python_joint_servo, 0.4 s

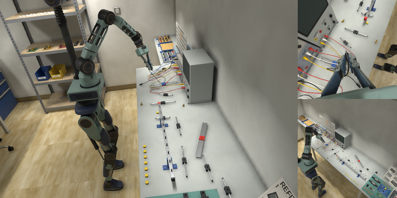R joints -33 36 14 99 -46 59 126, 486 246 229, 32 -39 -86, -78 -62 -1, 11. Torso joints 444. Base. Camera 447 -1410 994, 0 84 -55, 99 -6 -10
arm.servo_j([-0.580, 0.633, 0.250, 1.728, -0.809, 1.033, 2.204])
arm.gripper.move(0.011)
torso.move(0.444)
base.move(0.000, 0.000, 0.000)

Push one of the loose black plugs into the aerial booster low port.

arm.servo_j([-0.464, 0.598, 0.312, 1.640, -0.883, 0.906, 1.730])
arm.gripper.move(0.000)
